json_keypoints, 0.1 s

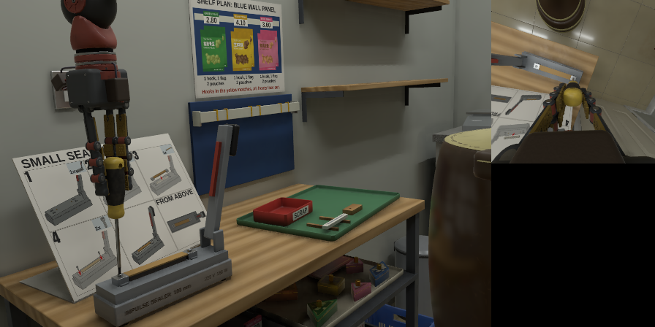R 449 531 238, -1 -1 -100, -66 75 0, 30. Camera -318 636 380, 90 -41 -17, -42 -90 -5
{"arm": {"points": [449.8, 532.4, 358.2, 465.1, 512.2, 238.2, 432.0, 550.2, 238.2]}}

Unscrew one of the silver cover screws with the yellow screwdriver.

{"arm": {"points": [449.4, 532.4, 356.7, 461.5, 515.4, 236.7, 434.4, 546.9, 236.7]}}
